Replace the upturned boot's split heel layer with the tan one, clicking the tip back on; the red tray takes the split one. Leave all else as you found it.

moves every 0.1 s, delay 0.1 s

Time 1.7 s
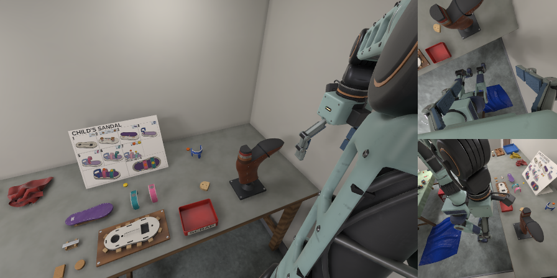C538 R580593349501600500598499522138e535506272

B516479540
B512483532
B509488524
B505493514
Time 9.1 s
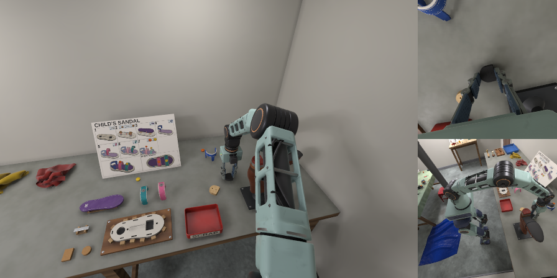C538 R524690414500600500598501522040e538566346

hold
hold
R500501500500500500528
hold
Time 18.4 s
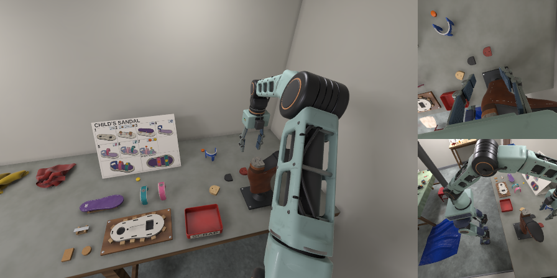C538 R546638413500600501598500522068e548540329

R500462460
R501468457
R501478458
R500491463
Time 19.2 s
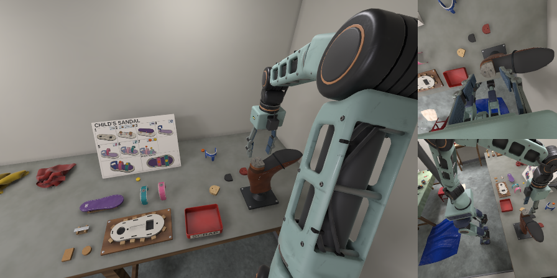C538 R547622384500600501598500522068e545517302

R500518500
R500518500
R500513500
R500506500
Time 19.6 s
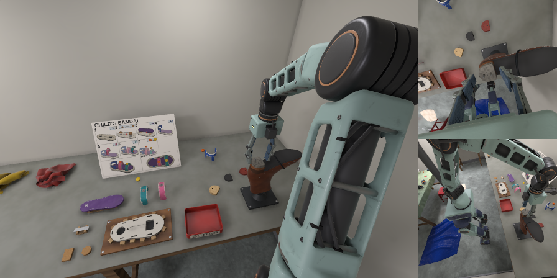C538 R547630383500600500598500522068e546519305

R500501500
hold
hold
R500500500500499500475
hold
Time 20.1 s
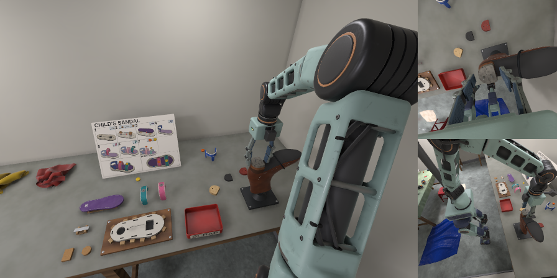C538 R547631383500600500598500522068e546519306

R500500500500500500500
hold
hold
hold
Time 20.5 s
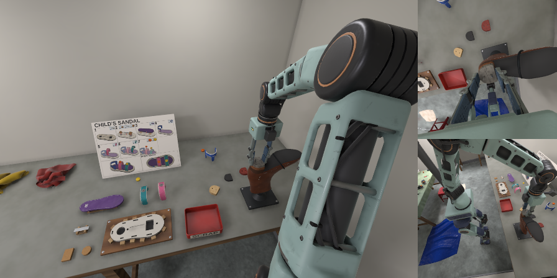C538 R547631383500600500597500522045e546519306

R500498500500500500497
R500494500
R500490500
R500486500
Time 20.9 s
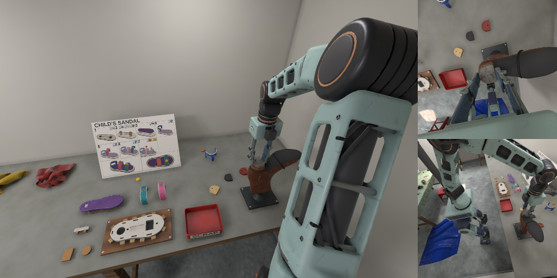C538 R547630383500600500597500522044e546519305

R500484500
R500482500
R497481498500501500500
R492478496500502500500
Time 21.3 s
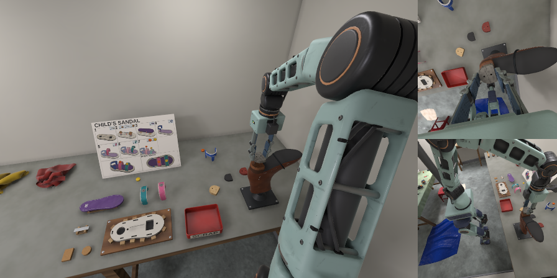C538 R547624383500600500597500522044e545517303

R481483490500504500500
R468497482499507500500
R460512478499509499500
R458522477500509499500
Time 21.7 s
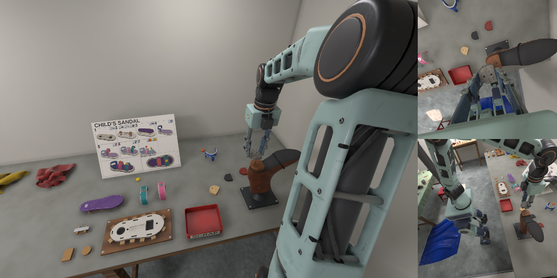C538 R539618379500600500599500516044e540513297

R461529478500509500500e491497496
R463533479500510501500
R465536480500510501500
R465538481500510500500
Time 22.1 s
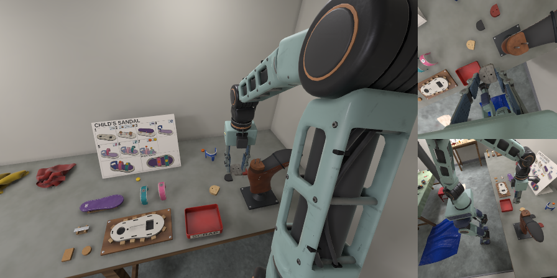C538 R521630369500600500600500501044e534512296

R467540482500510500500
R470541483500510501500
R472543484500510501500
R473545485500510500500
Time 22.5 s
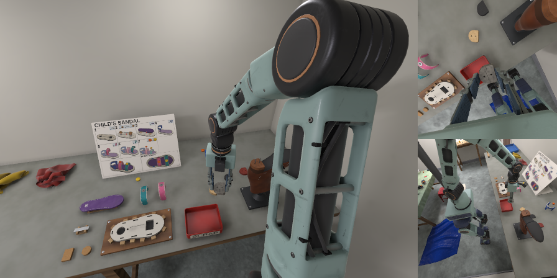C538 R507647361500600500599500486044e530515303

R475548487500510500500
R479549489500510500500
R484545491500508500500
R490536495501505500500
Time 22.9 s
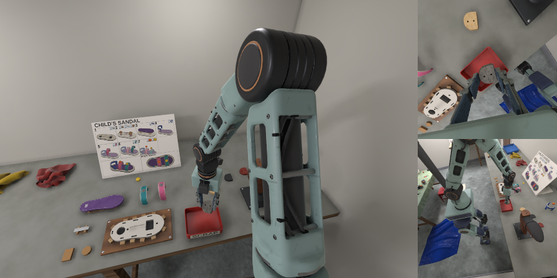C538 R496668354500600499596499471044e520523316

R496524497501503501500
R499511499
hold
hold
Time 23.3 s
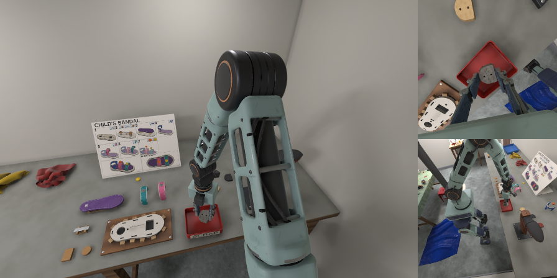C538 R493680353500600500594500466044e514529323

hold
hold
R500513500
R499525501
R499524501
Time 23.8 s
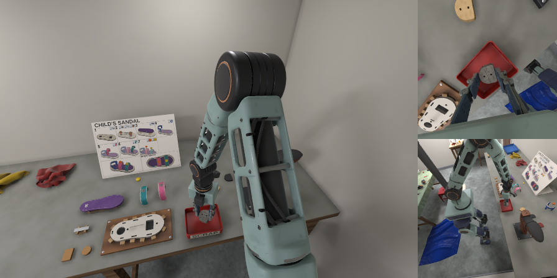C538 R493682353500600500594500466044e513531324

R500516501
R501511499
R500509500
hold
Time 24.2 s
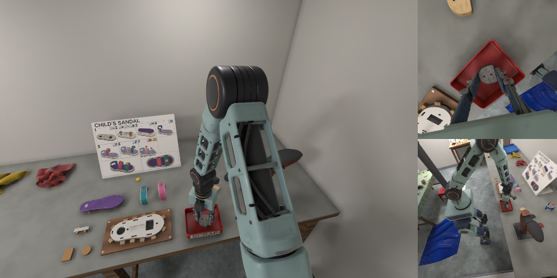C538 R493690353500600500594500466044e510537329

hold
R500500501
hold
hold
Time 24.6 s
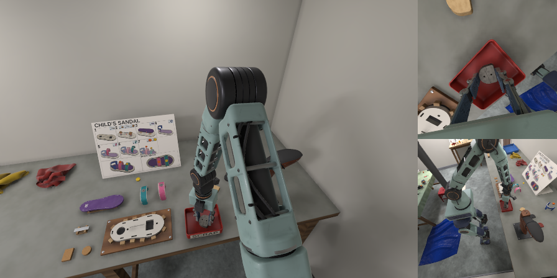C538 R493690353500600500594500466044e510537329

hold
R500500500500500500516
hold
hold
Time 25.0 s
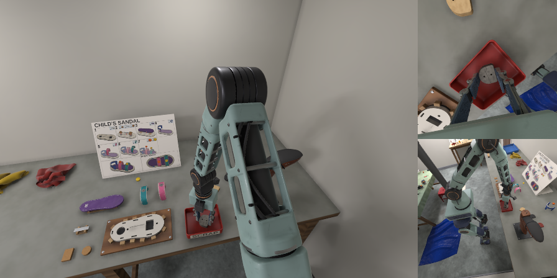C538 R493690353500600500594500466048e510537329

hold
hold
R500495499
R499489499
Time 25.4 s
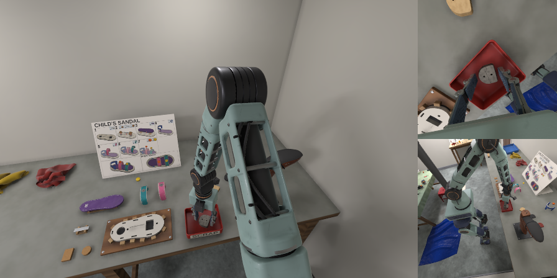C538 R493690353500600500594500466061e510537329

R500480500
R500473501
R502472507500501500500
R505475517
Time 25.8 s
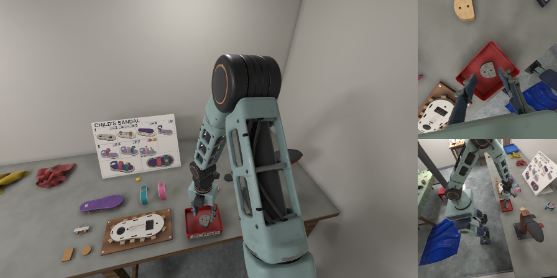C538 R493679354500600501594501465060e514529323

R509481532499502500500
R512489544499503500500
R514496551500503500500
R514502552500503500500
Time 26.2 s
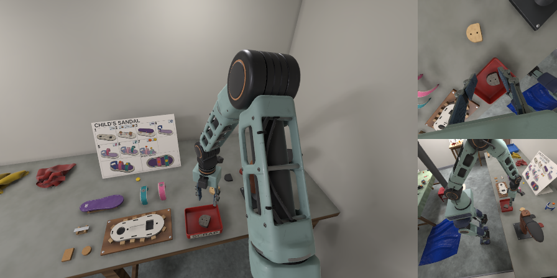C538 R497673369500600500593500463060e519530324

R514509550500504500500
R513515547501503500500
R510519536501502500500e507528521
R506521523501502500500
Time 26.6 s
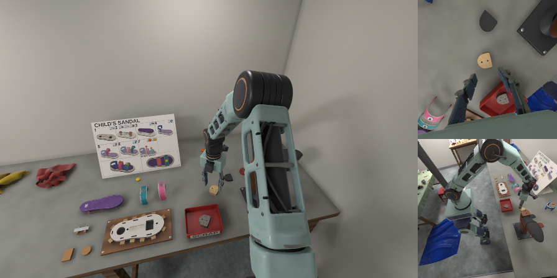C538 R503678390500600499591500458060e524541334

R503515510
hold
R500500500
hold
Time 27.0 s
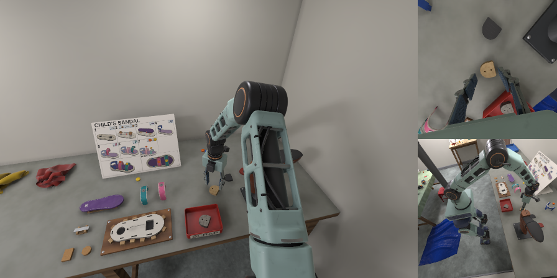C538 R504683394500600500590500457060e525548339

R500501500500500500508
R500506500
R501513501
R501515501
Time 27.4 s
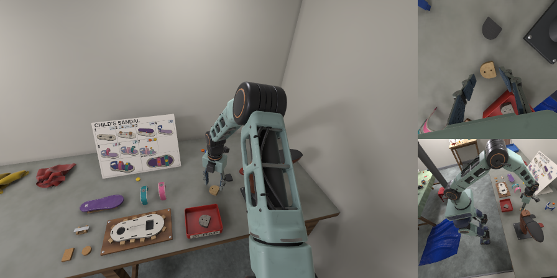C538 R504685394500600500590500457069e525549339

R501513501
R500511500
R500511500
R500508500
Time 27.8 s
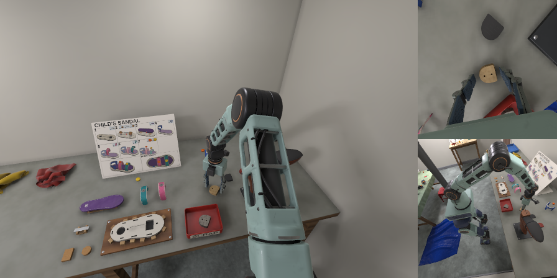C538 R505691395500600500590500457068e524553342

hold
hold
R500499500501500500460
R500500500500500500460
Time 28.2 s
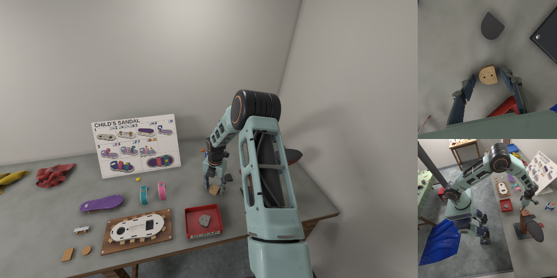C538 R505692395500600500590500457068e524554342

R500500500500500500460
R500500500500500500460
R500500500500500500460
R500500500500500500490
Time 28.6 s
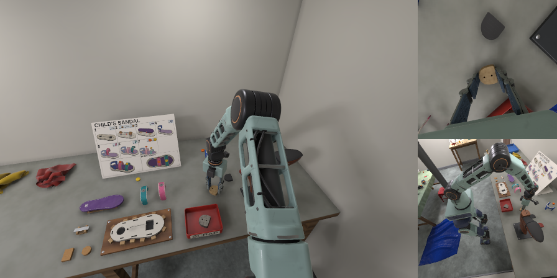C538 R505692395500600500590500457046e524554342

R500499500500500500490
R500495500500500500490
R500489500
R500478500
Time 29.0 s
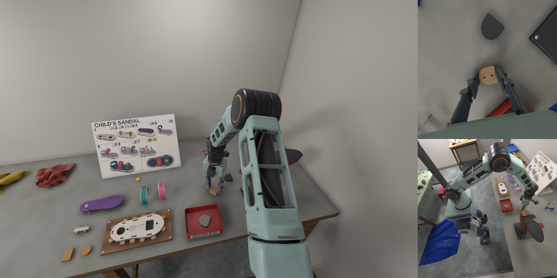C538 R505690395500600500590500457045e524553342

R500468499500499500500
R500457499500495500500
R502449499499491500500
R504445499499489500500e513472479
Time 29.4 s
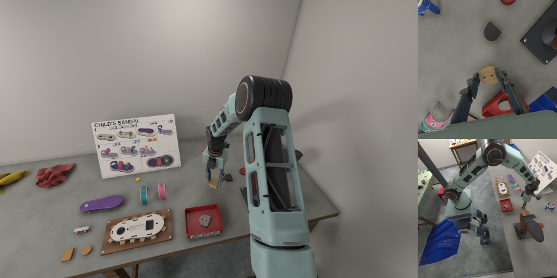C538 R505675394500600501592500462045e525544336

R505446498499488500500e513474478
R509448498500488500500e511476477
R512448497500488500500e511477476
R516449495499489500500e512478476
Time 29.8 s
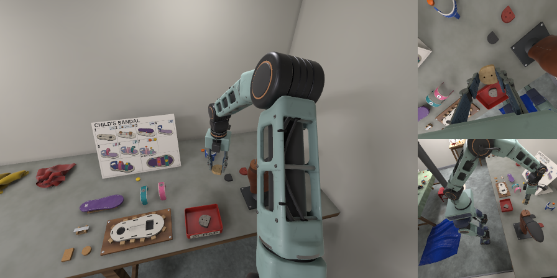C538 R508650394500600501598500479045e530532326

R520451494499489500500e512481476
R526455493499488500500e512483476
R532458492499488500500e513484476
R537464491500489500500e513486477
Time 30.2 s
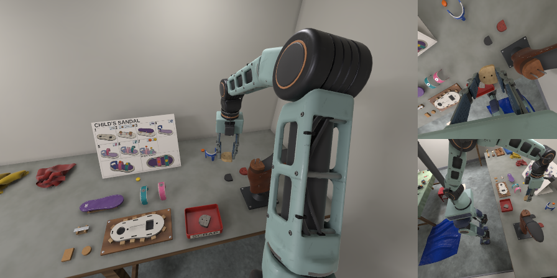C538 R518629391500600500600500497045e536522314

R542469489500489500500e513488477
R544479488499489500500e513492481
R545489488499489499500e513495485
R538502490500491499500
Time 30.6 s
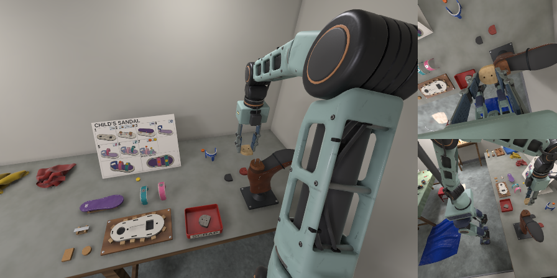C538 R537617386500600500599500514045e541517304

R526512493500494500500
R514516497500497500500
R505514500
R501508499
